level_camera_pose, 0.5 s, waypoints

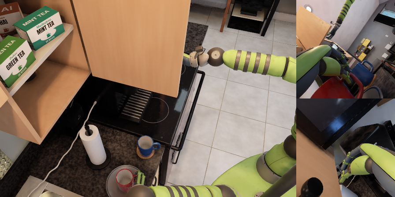R 28 745 737, -81 34 -48, -52 0 86, 20, tips 15 24 147, 23 59 144, 6 59 144. L -62 1218 468, 0 39 92, -38 85 -36, 13, tips 15 -26 146, 24 -55 143, 5 -53 144. Camera 1308, -1 78 62, 100 1 0
R507686434419534452448500586020t500500500i500500500m500500500 L484804367500539592462585464013t500500500i500500500m500500500

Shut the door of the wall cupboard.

Ri499500500 L485804367500539592462585464032t501509500i500491501m501488500
